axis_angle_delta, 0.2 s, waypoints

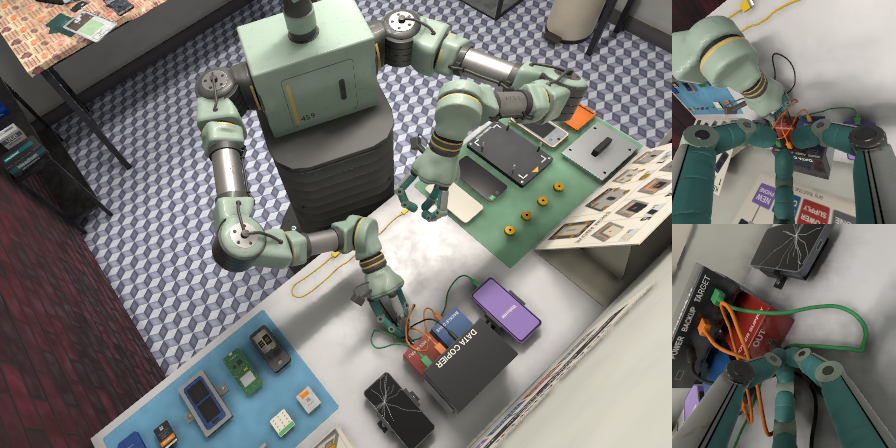R 602 3 832, 85 9 -52, -49 -20 -85, 0, tips 0 -4 148, 5 5 149, -6 5 149. L 437 109 1028, 30 -40 -86, -47 73 -50, 16, tips 0 16 132, 14 -8 133, -14 -8 132. Base. Camera 871 -105 1873, -49 4 -87, 30 95 -12

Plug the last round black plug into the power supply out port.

right position: 0.5 0.2 0.1; rotation: 0.00 -0.94 -0.33 0.1; gripper: 0.8; thumb: 0.0 1.4 -0.8; index: -1.7 -1.2 -1.1; middle: 1.5 -1.0 -1.0
left position: 0.0 0.0 0.0; gripper: 1.7; thumb: 0.0 0.0 0.0; index: 0.0 0.0 0.0; middle: 0.0 0.0 0.0
base: 0.0 0.0 0.0
